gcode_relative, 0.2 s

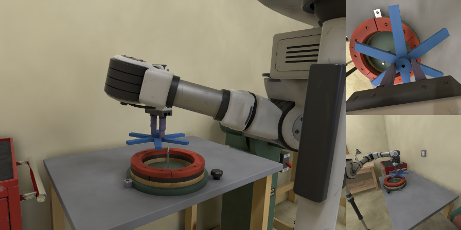R 711 45 149, 1 0 -100, 100 7 1, 40. Base. Camera -7 499 351, 80 -58 -15, -59 -81 3

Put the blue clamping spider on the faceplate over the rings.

G91 G1 X-35.9 Y-2.1 Z0.8 A0.1 B0.0 C0.2 S30.8
